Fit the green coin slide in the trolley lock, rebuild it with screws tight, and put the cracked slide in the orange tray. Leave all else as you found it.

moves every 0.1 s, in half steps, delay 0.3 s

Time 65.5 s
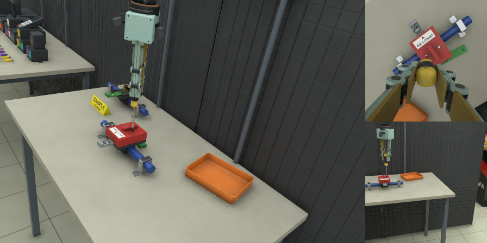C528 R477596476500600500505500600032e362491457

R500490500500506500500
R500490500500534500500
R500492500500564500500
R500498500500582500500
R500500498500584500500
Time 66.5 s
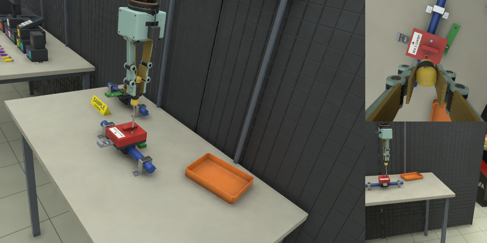C528 R476594476500600500568500573032e361490457

R500500502500584500500
R498500502500584500500
R498500500500582500500
R498500500500584500500
R500500500502584500500
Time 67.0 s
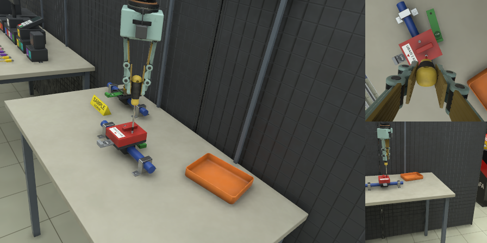C528 R476594476500600500600500505032e361490457

R500500502502584500500
R500500500500582500500
R500500502500582502500
R500500502500584502500
R500500502500584500500
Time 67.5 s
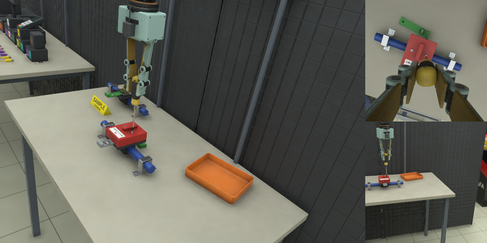C528 R476594476500600500576500435032e361489457

R500498502500584500500
R500498500500584500500
R500500500500584500500
R500500500500584500500
R500498502500584500500
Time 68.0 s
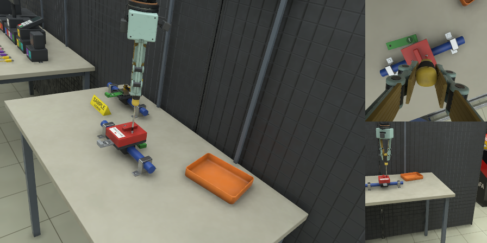C528 R476594477500600500510500400032e361490458

R502498502500584500500
R502500500500582500500
R502500500500582500500
R500500500500584500500
R500500500500584500500
